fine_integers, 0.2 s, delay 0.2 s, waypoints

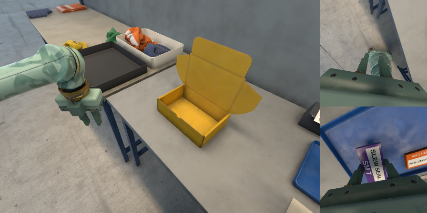R 278 -572 55, 1 0 -100, -83 -55 -1, 57. L 446 220 139, 0 0 -100, 0 -100 0, 28. Base. Head 0 46. Camera 146 -1 517, 70 0 -72, 0 -100 0
27798,-57150,5506,-27581,14838,-127,5685,44562,21981,13930,31376,35,-35,2848,0,0,0,-19,7998

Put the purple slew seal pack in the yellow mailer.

34440,-51230,12648,-27755,9136,-1920,5196,44556,22032,13914,31369,37,-39,2848,-7,-29,6,-21,7999
